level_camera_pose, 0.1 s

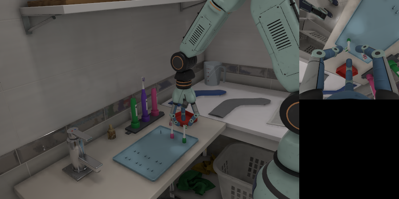R 112 469 848, 0 100 0, -83 0 56, 38, tips 0 -27 147, 24 13 147, -24 14 147. Base. Camera 573, -2 39 92, 100 6 0
R528617462500600500417500556038t500500500i500500500m500500500 B500500500

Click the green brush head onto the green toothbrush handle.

R528618462500600500417500556038
